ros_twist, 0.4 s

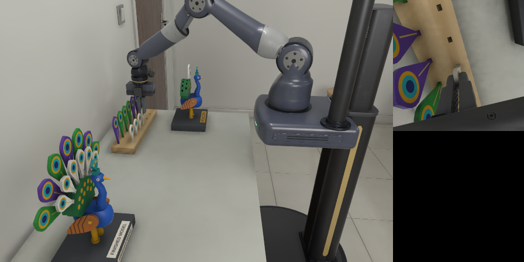R 634 -138 853, 0 1 -100, -100 4 0, 5. Base. Camera 297 1065 1392, 8 -88 -46, -100 -9 0

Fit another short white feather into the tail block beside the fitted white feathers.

twist: {linear: {x: -0.030, y: -0.020, z: 0.176}, angular: {x: 0.05, y: 0.00, z: 0.01}}
gripper: {position: 0.006}
cmd_vel: {linear: {x: 0.000, y: 0.000}, angular: {z: 0.000}}
